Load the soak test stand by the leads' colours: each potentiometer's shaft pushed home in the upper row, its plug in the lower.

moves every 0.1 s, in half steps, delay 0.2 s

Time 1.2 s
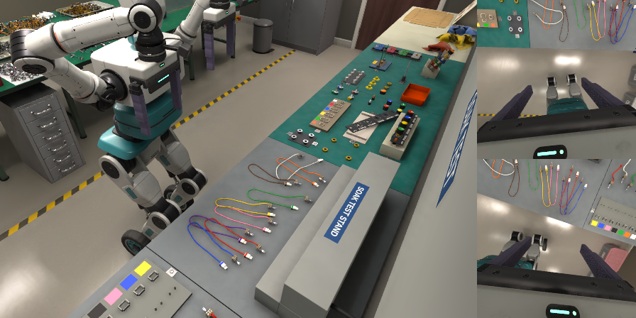C540 R454618431500600500455500411128e382574436 L490611513500600500455500410128e482565585

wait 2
R500500502502502498500
R502500504504506496500
R502498506506510492500e486500502
R502496508508514490500
R502496510512516488500e476502502
R506494512516520486500e470502502
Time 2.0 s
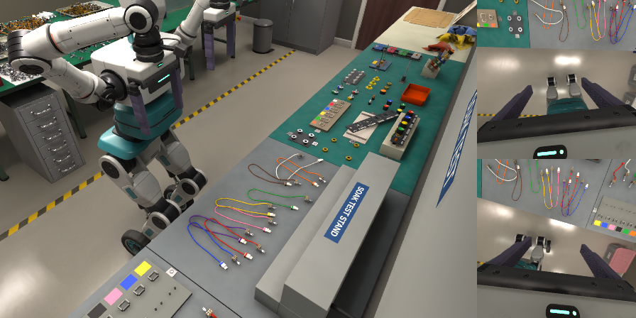C540 R454618433506600505449507414128e379574436 L490611513500600500455500410128e482565585

R508490514518524482500e466506502
R510488518522528480500e460510502
R510484520528532478500e456512500
R514478520532534478500e454514500
R516472522536536476500e452518500
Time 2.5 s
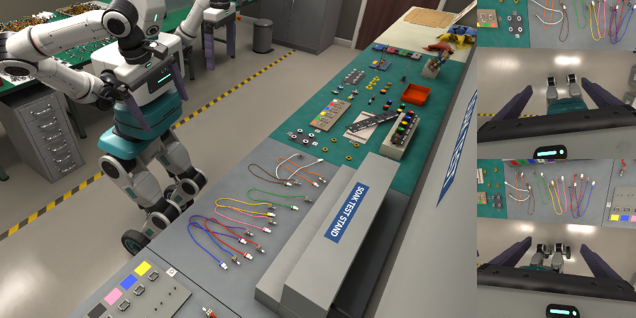C540 R457615437526594520433533433128e369576436 L490611513500600500455500410128e482565585

R518464524542540476500e450524500
R518454522550540476500e448528500
R518446518556540474500e448534498
R518438514564540476500e448540498
R516428510570540476500e452542496
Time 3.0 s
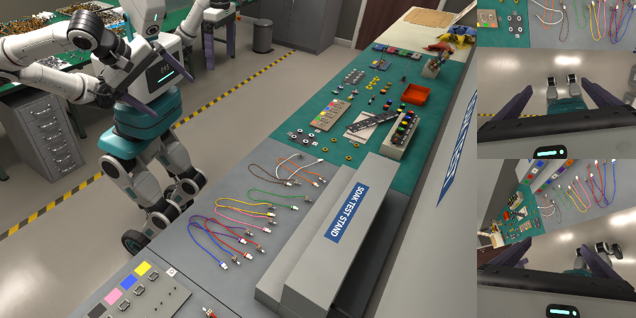C540 R461604443558570541429568484128e355583436 L490611513500600500455500410128e482565585

R514418502576538478500e454548494
R510414494584532480500e460552492
R506412484592528482500e466556490
R500412474596522486500
R496416464600516488500
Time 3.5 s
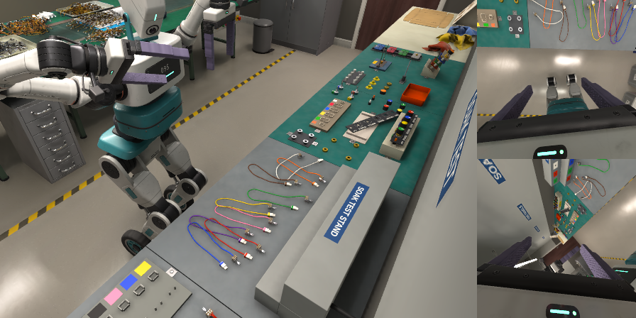C540 R465581442584518551450562561128e343597435 L490611513500600500455500410128e482565585

R496426454606510492500
R496438446610502496500e490562482
R500452442610496498500e498566478
R508470442610488500500e506558478
R518488446612482506500e512552478
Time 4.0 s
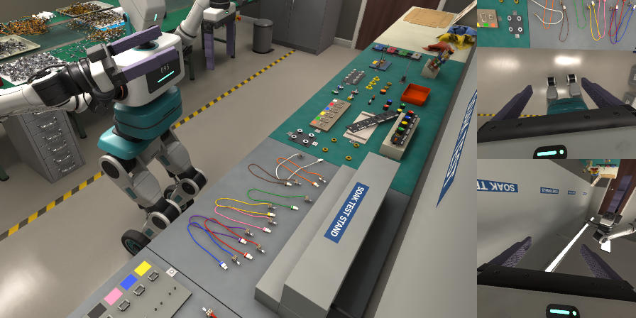C540 R464562429588465534458479588128e339613431 L490611513500600500455500410128e482565585

R528506454610476510500e520548476
R538524466606472514500e524542476
R550540482604468518500e526536476
R560554502600466524500e532526476
R570570520596466530500e538520474
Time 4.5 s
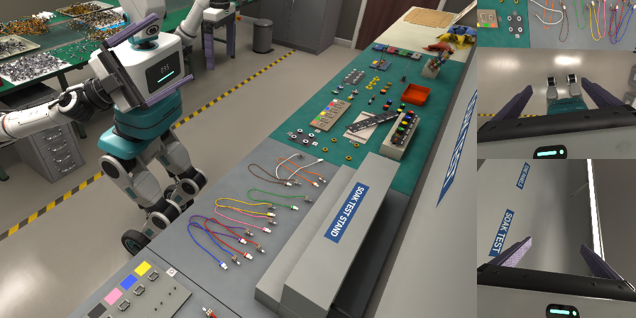C540 R473565418588453508452413513128e345625424 L490611513500600500455500410128e482565585

R576588538594468538500e544514472
R582610556590468548500
R580626570586474554500
R570642582580480562500e562494476
R550644588570486566500e556476480 Le502494502
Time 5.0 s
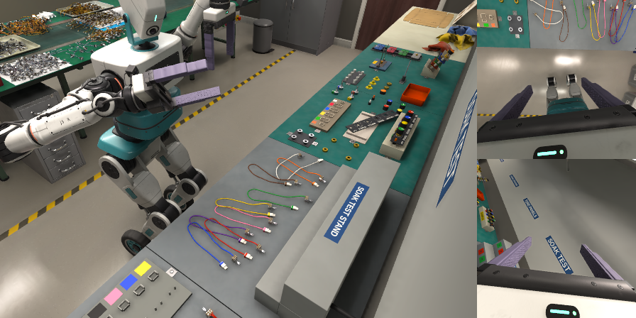C540 R494592430599485507495432427128e358629417 L490611513500600500455500410128e482566585

R526646588560494568500e552466488
R506660592556500578500e552458488
R486660582548508582500e556450492
R466632558534514570500e540456496
R452614540524518562500e534460500
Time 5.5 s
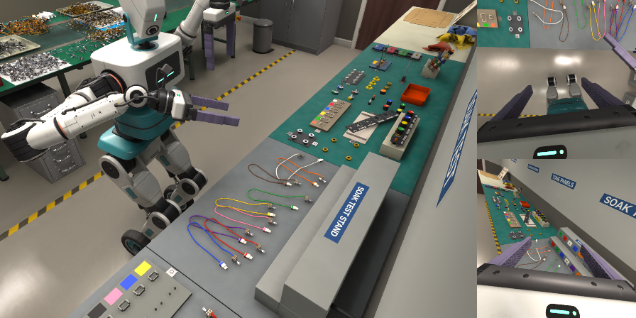C540 R500632453590542516523488403128e372620413 L490611513500600500455500410128e482565585

R444600526516520558500e530458502
R438586512510522552500e524460506
R436572504506524546500e520462508
R436558496502524542500e518464508
R442546490498522536500e516468508
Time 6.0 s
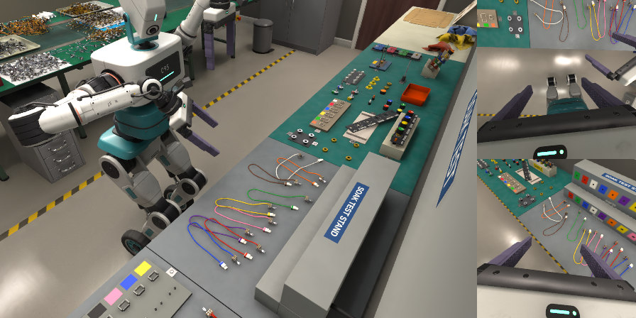C540 R484658460560579510501511401128e379610414 L490611513500600500455500410128e482565585

R448536490496520530500e514470508
R454528490496518524500e508476506
R464520490496514518500e504480506
R474512492498510514500
R484506494498506508500
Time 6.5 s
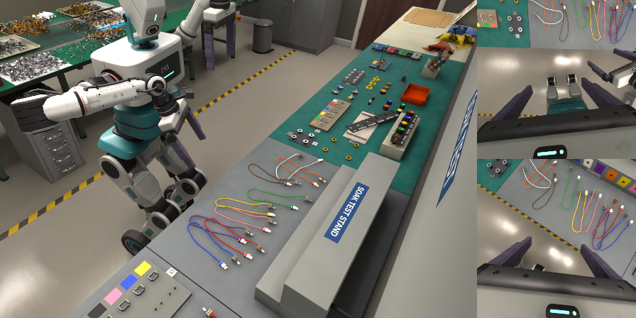C540 R470668457538592498480507402128e382603416 L490611513500600500455500410128e482565585

hold
hold
R504478510500500504500 L508504520500496498500
R508454522500502508500 L516510542498494496500
R512432534500502510500 L524514564496492494500
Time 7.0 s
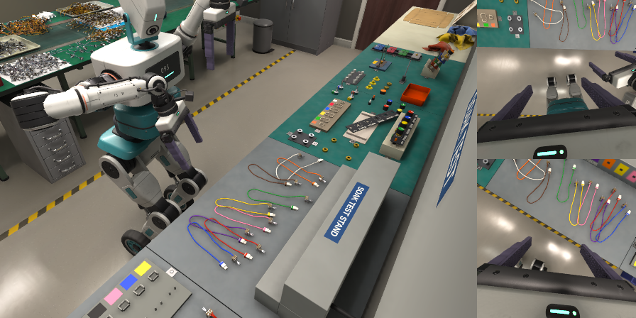C540 R468667457534594497477505403128e383601417 L491612514501600500457500410128e483565587

R512418538500502510500e538436534 L528516576496488494500
R512412540500502512500e540434540 L530518582498486494500e518516588
R514408542502500514500e544438544 L532520584498486492500e518524586
R516408544502500514500 L530518578498488492500e508524578
R514410544500502512500 L526514570500490494500e500520566
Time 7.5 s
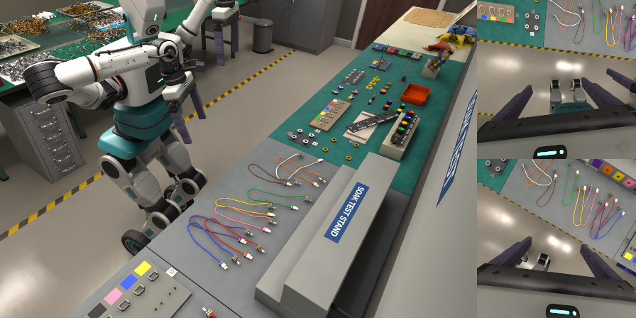C540 R472644467523597497475503403128e394584427 L499616535507600497467499406128e487568610

R512414540500502510500 L518512554500492496500
R512424534500502510500 L514508536500494496500
R510442526500502508500 L508504518
R508460518500500506500
R504480508
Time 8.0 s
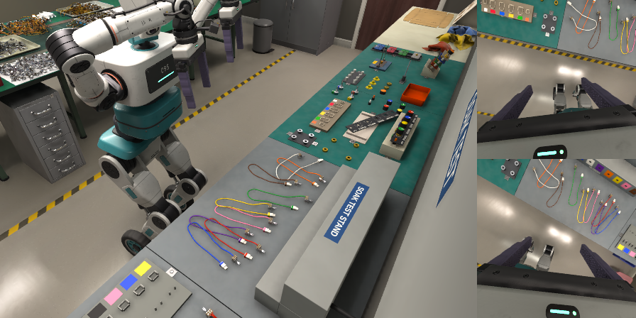C540 R475622478513599496473500404128e405573440 L504619548512599496473500404128e487573622

hold
R500500498
hold
R500500500
hold
B501500497
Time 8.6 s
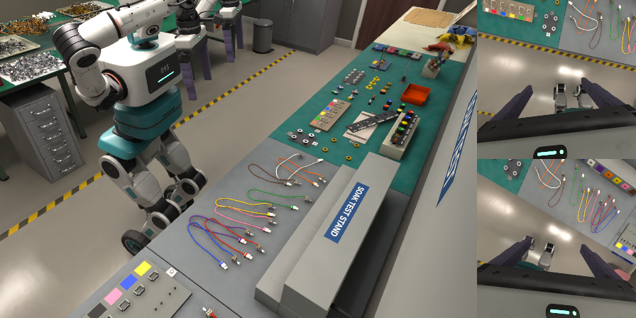C540 R475619479512599497473500404128e407572441 L504619548512599497473500404128e487573622

B505500488
B510500476
B515499463
B520499452
R498500498502502500500 L500500498 B523499443
R500500498 L500500498 B526499436
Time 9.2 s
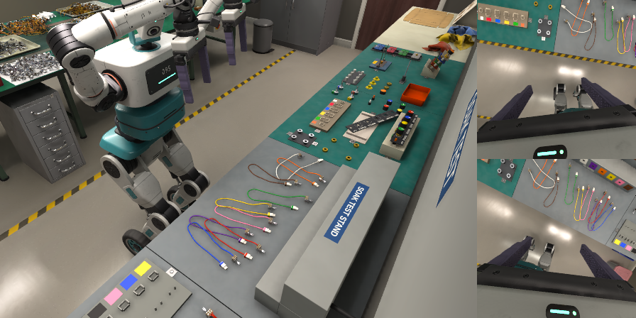C540 R473619470511599495465500406128e401572438 L508619537512599496465500407128e500573609

B528498431
L500500498 B530498427
B530498426
R498500500 B529498428
R498500500 B528498431
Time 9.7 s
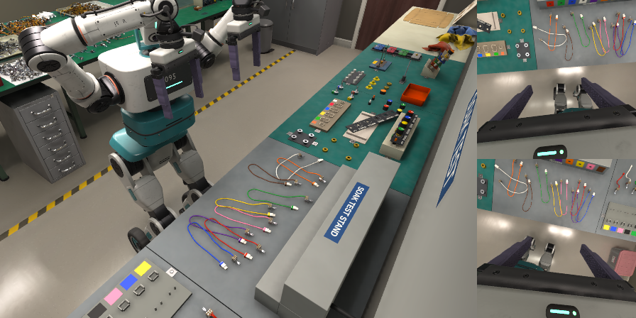C540 R463619446510599493441501419128e384572434 L514619501510599493441500419128e526573572

B526498437
B522499445
B518499455
B514500465
R502500502 B509500477
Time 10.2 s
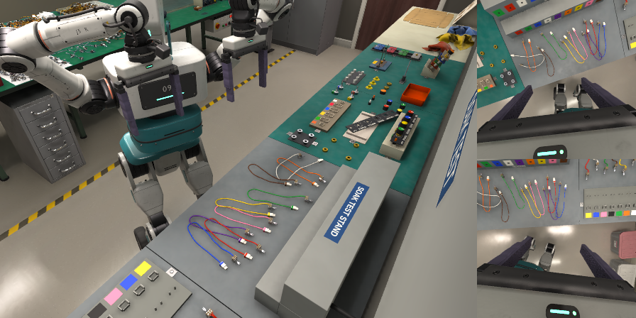C540 R449619426508599491423501436128e370572434 L511619468508599491424500436128e540573536

B504500490
L502500504 B507500505
B519500520
R504502496500498502500 B535501534
R506504494 B547502545
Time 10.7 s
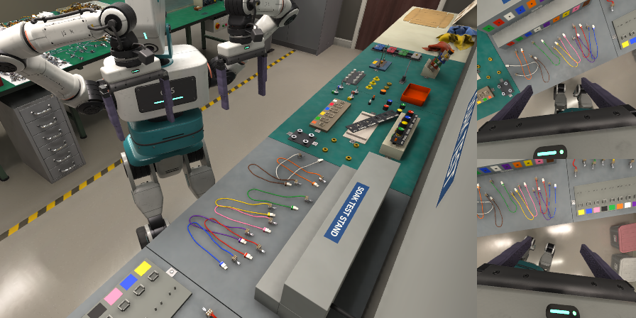C540 R447619422508599491421501439128e371572430 L511619461508599490421500439128e543573529

L504502498 B554502551
B555502552
B549502547
B539502538
B525501525
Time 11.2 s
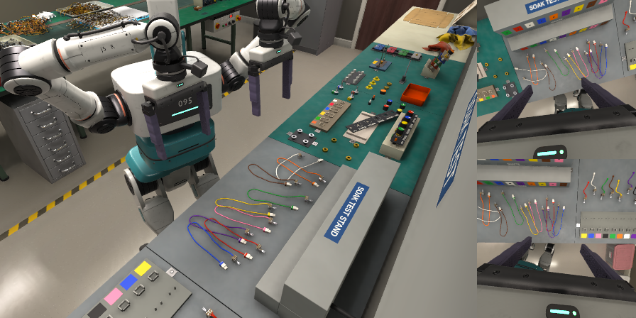C540 R479619402509599492433500425128e404572397 L535619452509599492433500426128e554573526

L496498502 B510501510
R494498502
hold
hold
R502500498
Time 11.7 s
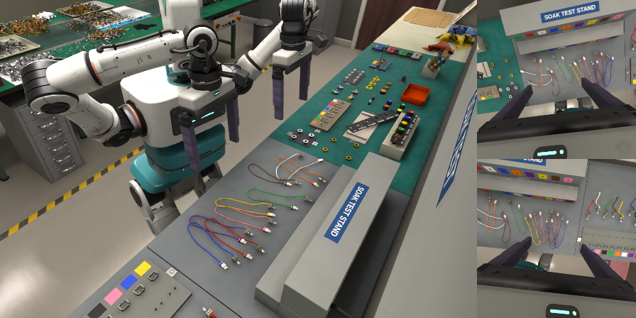C540 R490619398509599493438500421128e413572390 L543619451510599492438500422128e557573526

hold
hold
hold
L510520504500502500460
L522542510500502500460
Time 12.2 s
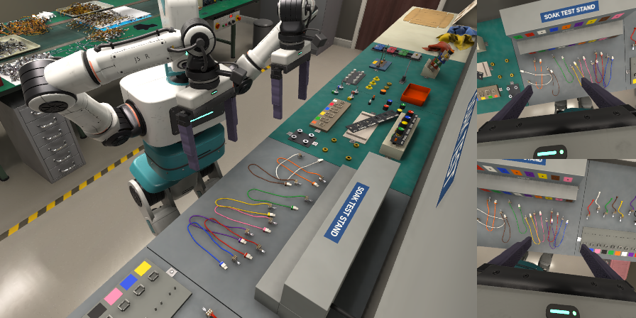C540 R490619398509599493438500421128e413572390 L543619451510599492438500422128e557573526

L532560514498502498460
L538572516498504498460
L542580518498504498460e530542532
L546584520498504498460e528544534
L546584520498504498466e528548532
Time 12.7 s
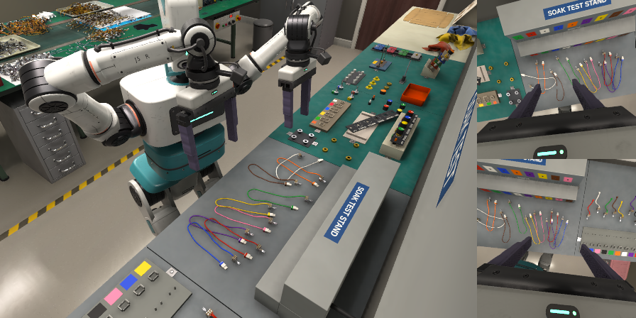C540 R490619398509599493438500421128e413572390 L552637455511599491436500424061e564582533

L544584518498504498500e526552530
L544586518498506498500e528562528
L544584520e528568528
L546584520498504498500
L546584520498504496500
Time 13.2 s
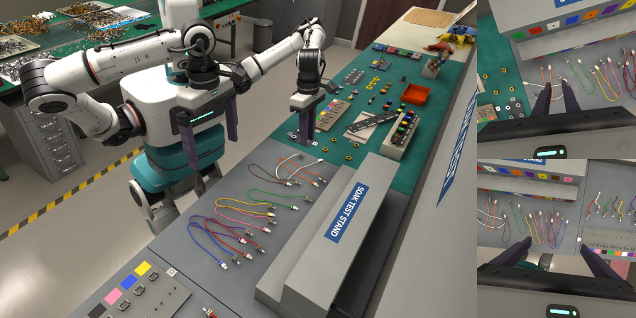C540 R490619398509599493438500421128e413572390 L565661460511599489432499426027e572598541

L544584518498504496500e510560528
L542584518498504498500e508562526
L540578514498504498500e504552522
L534568508498504498500e502538514
L522554502e504530502
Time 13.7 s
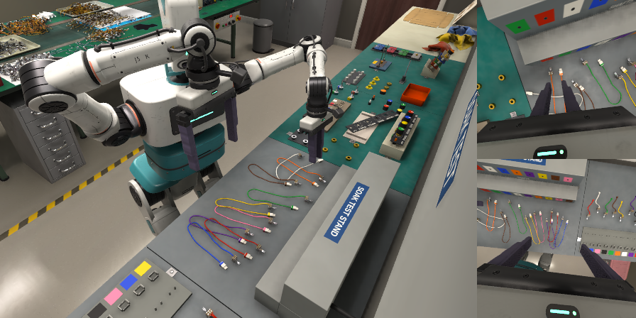C540 R490619398509599493438500421128e413572390 L577684465513598486429499429027e575615549

L512538498500502498500e504514498
L506520498
hold
hold
hold
